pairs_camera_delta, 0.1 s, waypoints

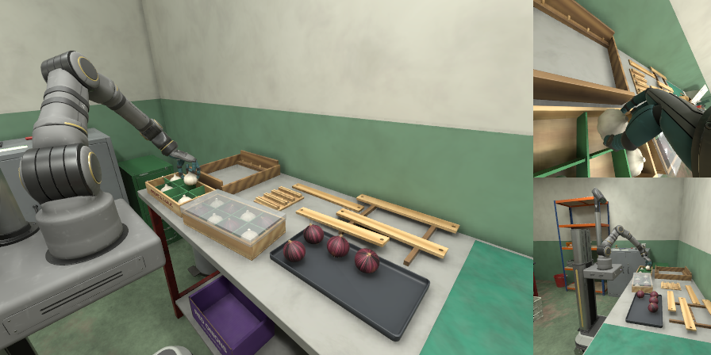R -294 -4 971, 4 92 39, 100 -4 -2, 29, tips 13 11 104, 12 67 105, 5 38 52. Base. Camera 1204, -4 -92 -38

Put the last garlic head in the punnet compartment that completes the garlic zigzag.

position x=+0 y=+2 z=+1 rotation rx=-0.1 ry=+0.3 rz=+0.0 grip=-15 thumb thumb_x=+1 thumb_y=+15 thumb_z=-2 index index_x=+1 index_y=-15 index_z=-2 middle middle_x=+0 middle_y=+0 middle_z=+1 | base forward=+0 left=+0 turn_left=+0.0
